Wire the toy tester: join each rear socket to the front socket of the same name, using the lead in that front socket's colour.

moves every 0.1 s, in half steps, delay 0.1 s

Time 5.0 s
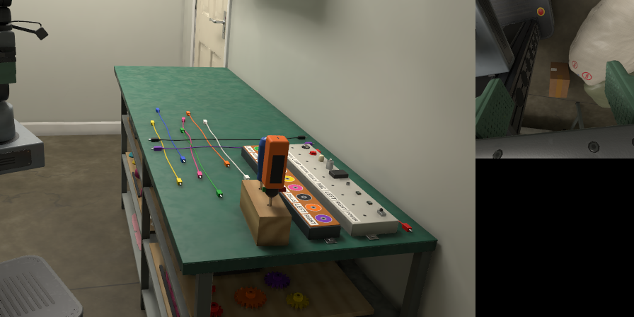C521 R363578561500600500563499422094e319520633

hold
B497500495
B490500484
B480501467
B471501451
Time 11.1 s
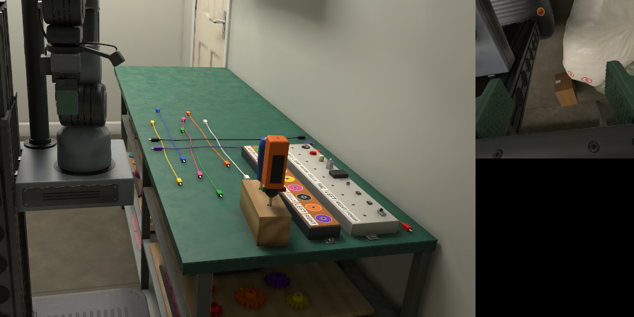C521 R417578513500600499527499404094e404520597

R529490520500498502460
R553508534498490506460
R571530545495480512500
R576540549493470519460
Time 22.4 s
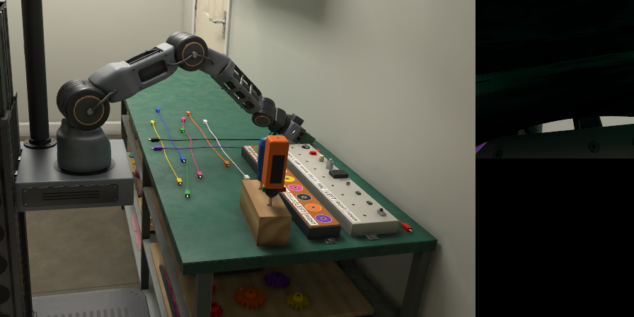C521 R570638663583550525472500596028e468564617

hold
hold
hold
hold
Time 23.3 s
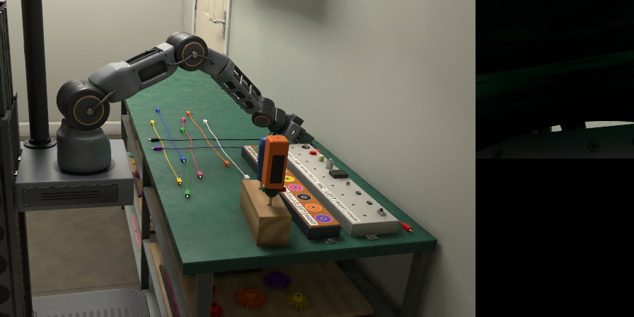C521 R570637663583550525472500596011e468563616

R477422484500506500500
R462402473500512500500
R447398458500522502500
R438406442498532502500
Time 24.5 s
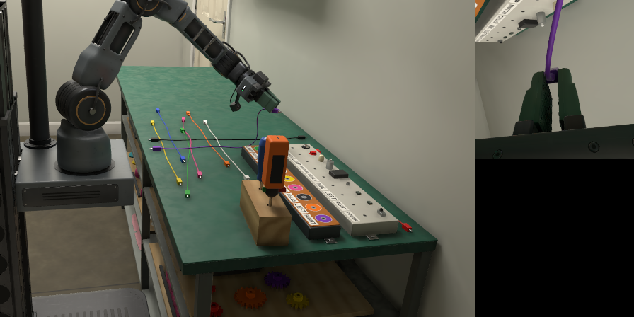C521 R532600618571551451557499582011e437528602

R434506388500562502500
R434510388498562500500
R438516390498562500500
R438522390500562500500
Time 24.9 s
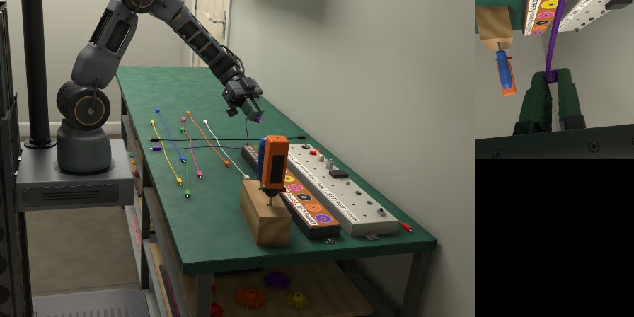C521 R518602594542552426587500549011e436526598

R442532390500562500500
R444540390500560502500
R450554393500552502500
R455568401500544500500
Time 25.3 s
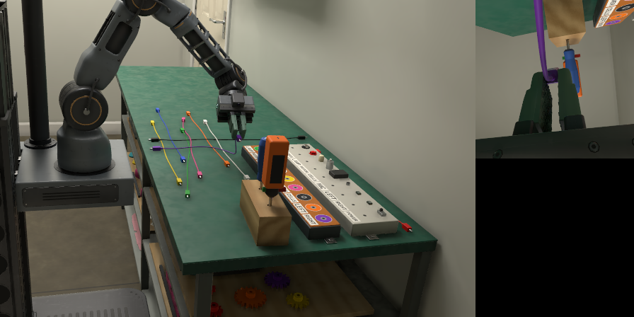C521 R506611571508553415600500509011e442528593

R466582416500534500500
R477590431500522500500
R487586455498512500500
R494574474
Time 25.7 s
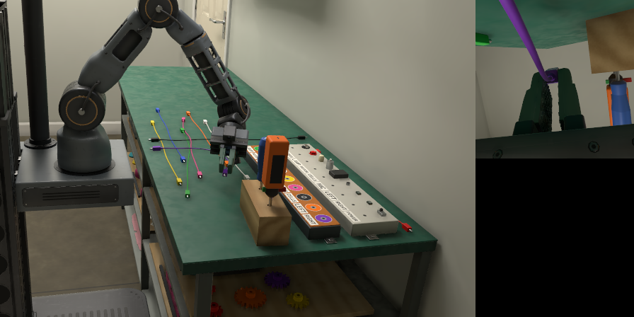C521 R500630556492552415600500490011e455535590

R499552488
R500534494
R500516500502500500500
hold
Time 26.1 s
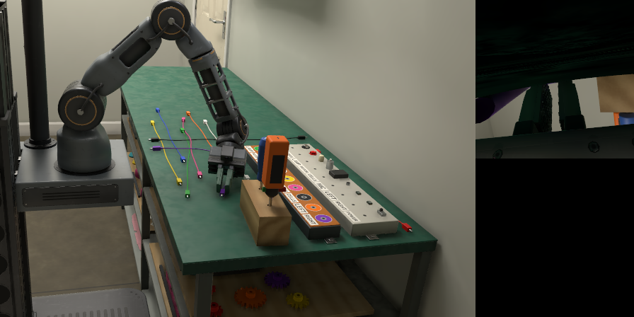C521 R500638554491552415600500490011e460540590

hold
hold
R500500500500500500517
hold
hold
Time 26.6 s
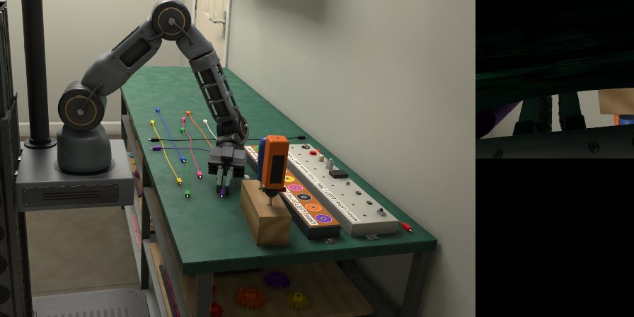C521 R500638554491553415599500490011e460540590

hold
hold
hold
R500496500
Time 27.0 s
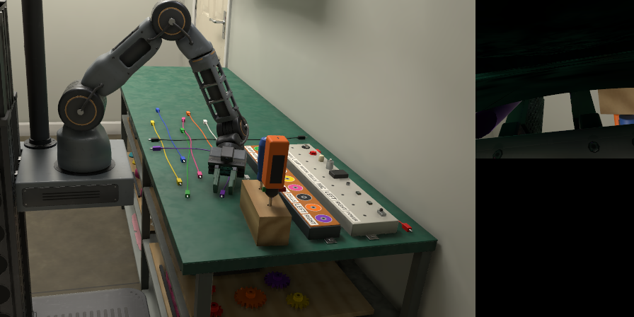C521 R500638554491553415599500490028e460540590

R498480502
R493462511500502500500
R479450540498512500500
R465452571498522500500
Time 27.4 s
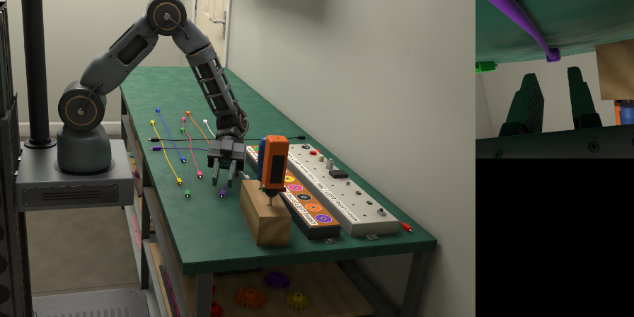C521 R498631558488552416599500486028e455536591

R456466593498536500500
R449482602498548500500
R447492604498554500500
R445494606500558500500
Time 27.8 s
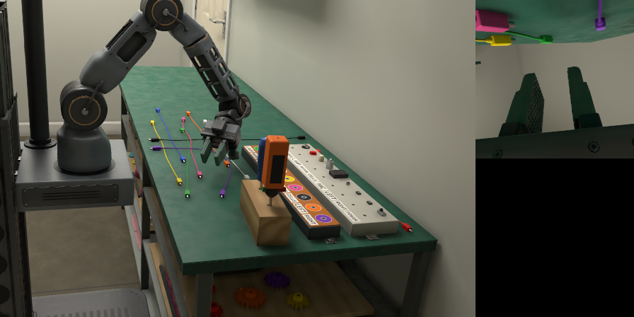C521 R488626579462552423590499456028e453536599

R447494606500560502500
R447494606498560502500
R445494606498560502500
R445496606500560502500
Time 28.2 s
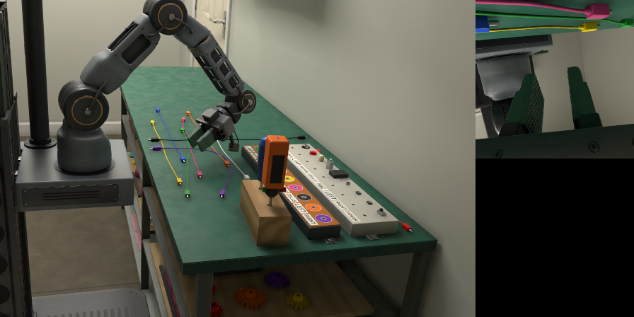C521 R476624602433551446563499422028e455539604

R445496606500556502500
R445498602500548502500
R442510590500534500500
R445524570500522500500
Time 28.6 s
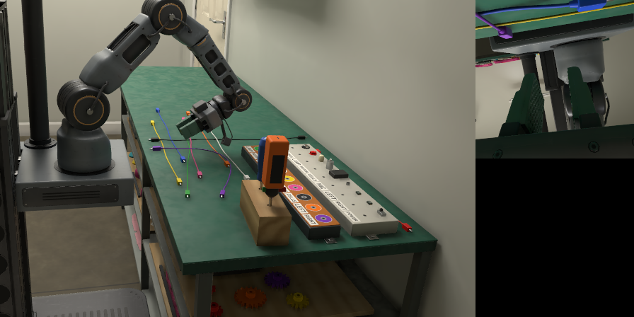C521 R466624622419551469535500406028e453539607

R459532539
R473530514
R486518503
R496506500500502500500
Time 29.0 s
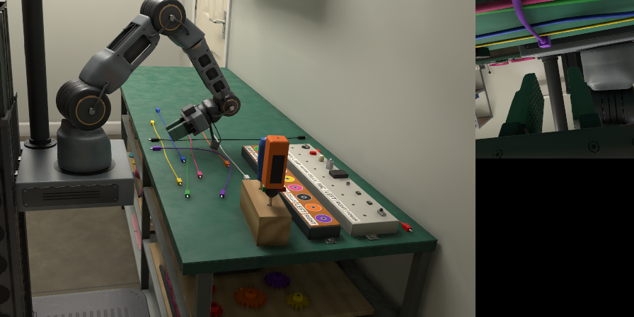C521 R457630629417550475529500404028e452541611

hold
hold
R490508501
R480516501
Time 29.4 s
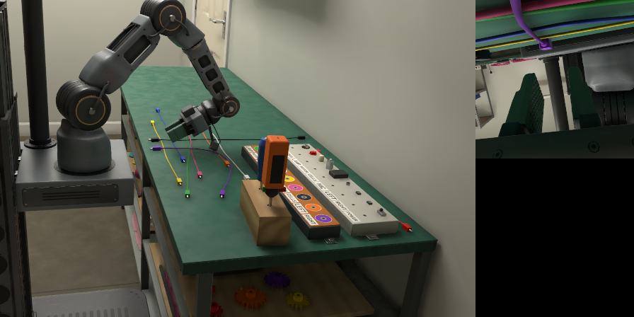C521 R457631629417550475529500404028e452541612

R472522500
R472522498
R476522496
R481520493
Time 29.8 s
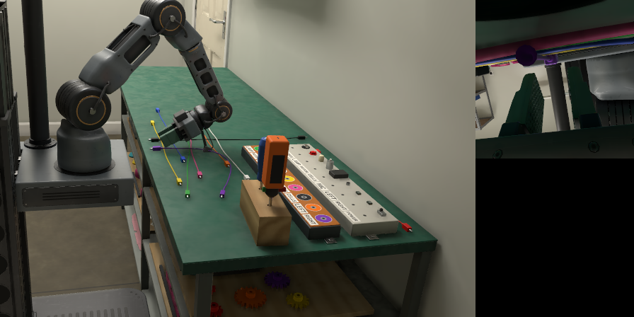C521 R451636629417550475529500404028e452541613

R490516495
R496514498
hold
hold
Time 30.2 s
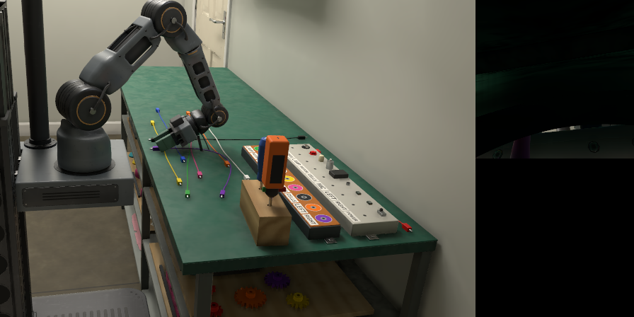C521 R449638628417550475529500404028e453542614

hold
R500496500
R500492500500500500472
hold
hold
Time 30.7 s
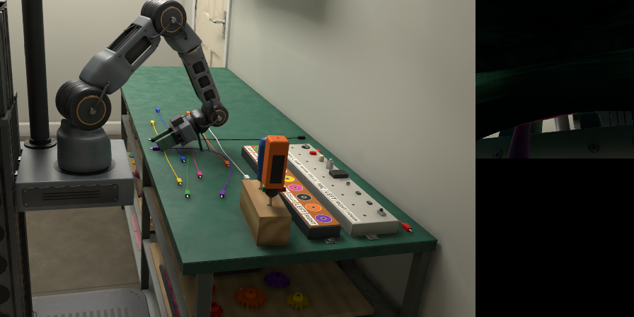C521 R449637628417550475529500404028e452542614

hold
hold
hold
hold
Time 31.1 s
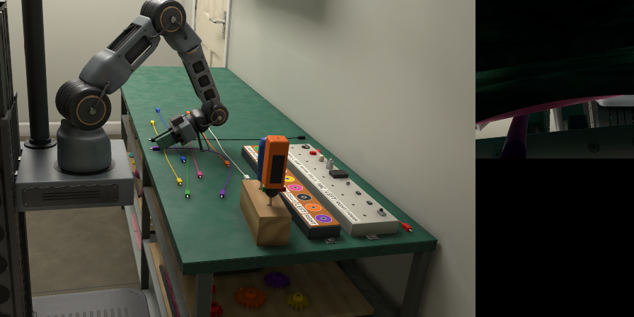C521 R449637628417550475529500404011e452542614

hold
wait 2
R504480498
R514456493
R539434481502500496500
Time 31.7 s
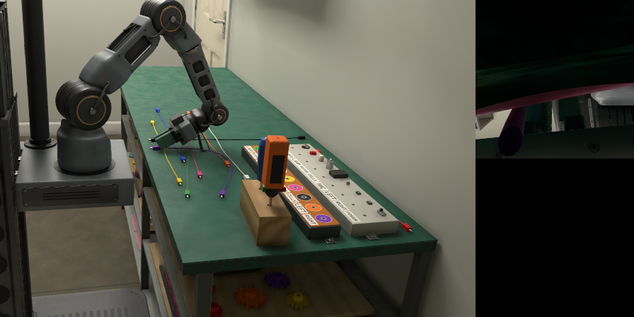C521 R450634628417550475529500404011e450539612

R564420469503502492500
R581422458505506486500
R593432449505510480500
R600446445506512472500
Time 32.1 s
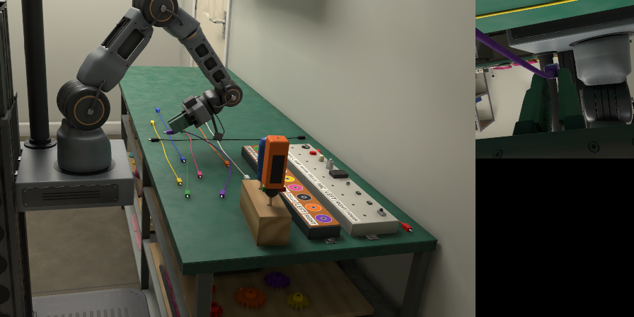C521 R465618620421558480525501403011e447532601

R604456441507514463500
R604464437507516457500
R608472434507518453500
R609478430505518454500
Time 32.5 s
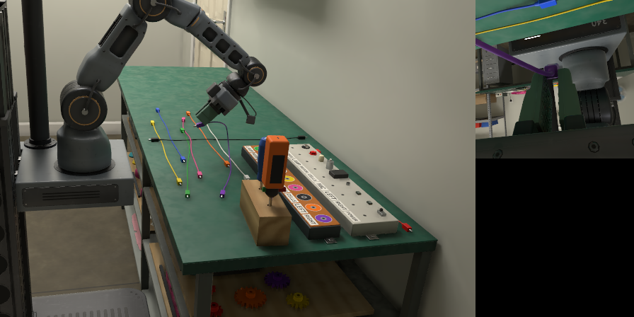C521 R487609607438578492514500401011e445529591

R609486428503518454500
R607492430501518452500
R605496428501518452500
R607500426499518450500
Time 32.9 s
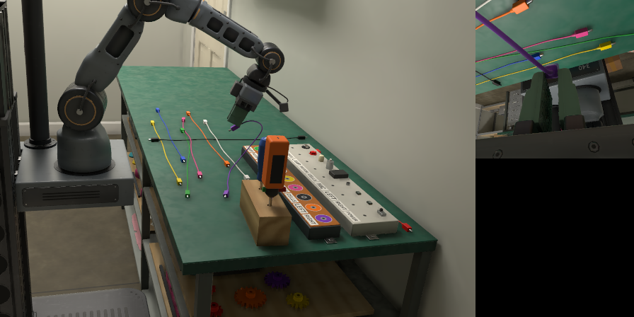C521 R510605592468595500500500400011e447529584

R607504426497518452500
R605508426495518452500
R605512422493518452500
R603516423493518452500
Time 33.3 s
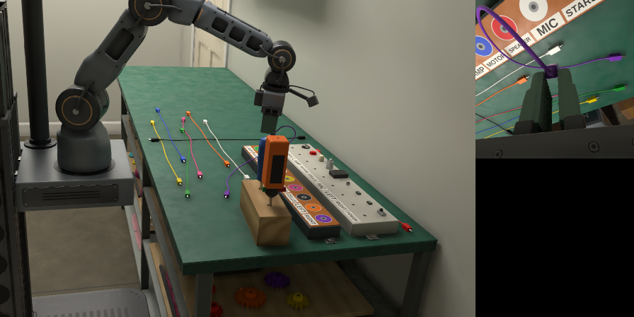C521 R533606575502600500486500401011e451532579

R603518421491518453500
R603520419489518455500
R599524421489516461500
R599532419492512468500
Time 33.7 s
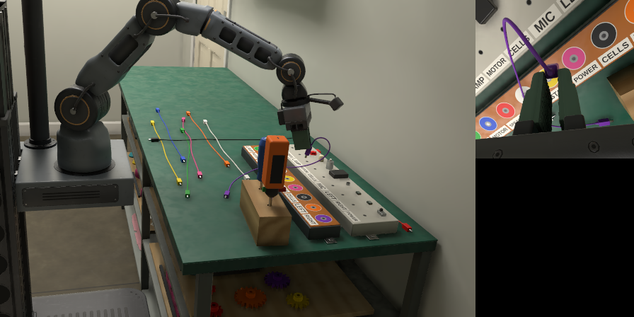C521 R554609558534594490473500404011e459538573

R595540421492508476500
R583548430495506484500
R568554443497504490500
R542550465
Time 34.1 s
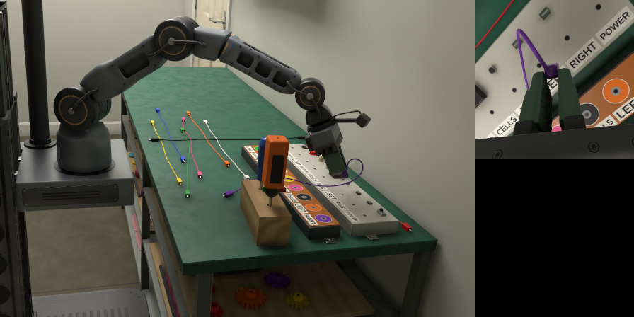C521 R573618542546587484467500406011e471555567

R521542483
R508524495
hold
hold
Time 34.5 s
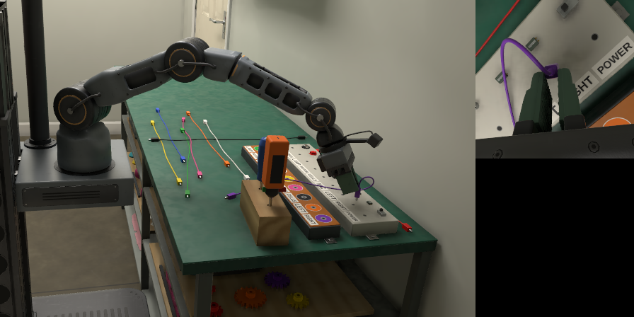C521 R577625538547587484467500406011e474560565

hold
R494504500500500498500
R488508499
R490506497
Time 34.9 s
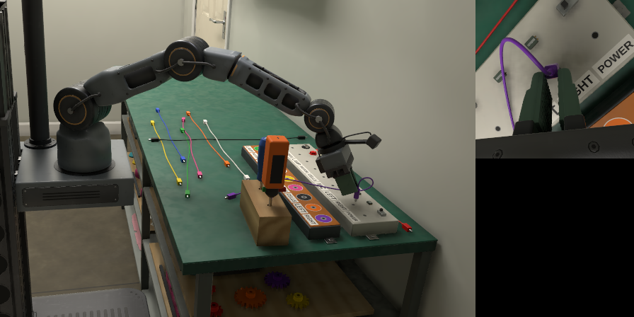C521 R576626538548586483467500406011e473558566

R498504498
R500504500
R500506500
R500508500
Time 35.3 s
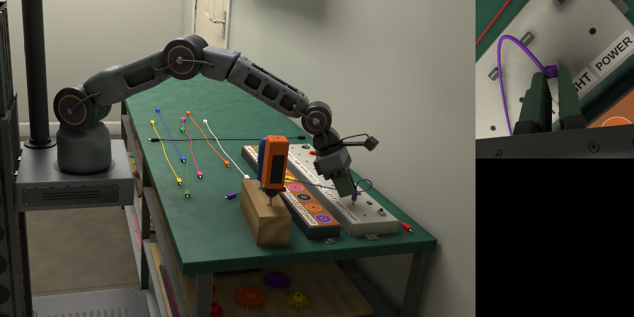C521 R575627538548586483467500406011e473558565

R500512500
R500514500502500500500
R500520500
R500526500
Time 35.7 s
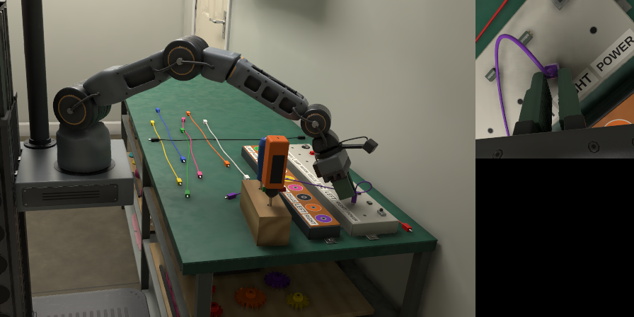C521 R575629538549586484467501406011e473559565

R500534502500500502500
R500534502
R500526502
R498510500
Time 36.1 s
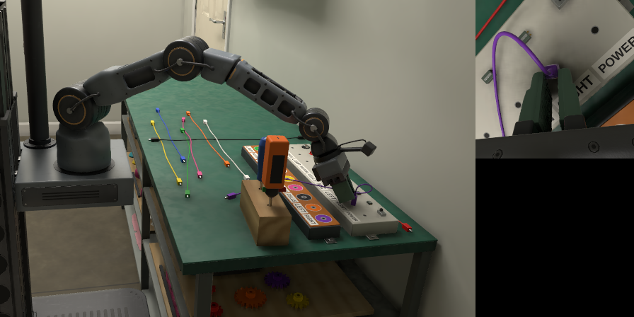C521 R576630538550585483467501406011e473559565

R498500500
R500498500
hold
R500498502
